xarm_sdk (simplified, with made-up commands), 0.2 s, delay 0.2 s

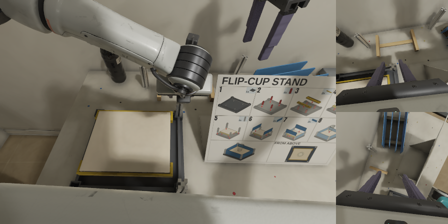R 549 -226 1081, 2 -12 -99, -97 -24 0, 79. L 476 -20 943, 52 1 -85, 2 -100 0, 50. Base. Head 3 56. Camera 141 4 1331, 56 3 -83, 5 -100 0
right.set_servo_cartesian([549.4, -226.4, 1081.2, 179.7, -6.9, -75.8])
right.set_gripper_position(522)
left.set_servo_cartesian([475.5, -19.7, 942.8, 179.8, -31.4, 1.4])
left.set_gripper_position(329)
base.move(0.0, 0.0, 0.0)
head.move(3.0, 56.1)

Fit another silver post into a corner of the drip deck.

right.set_servo_cartesian([642.6, -271.0, 1016.8, 180.1, -20.1, -51.3])
right.set_gripper_position(336)
left.set_servo_cartesian([475.5, -20.0, 955.3, 180.0, -31.4, 1.3])
head.move(2.9, 56.0)
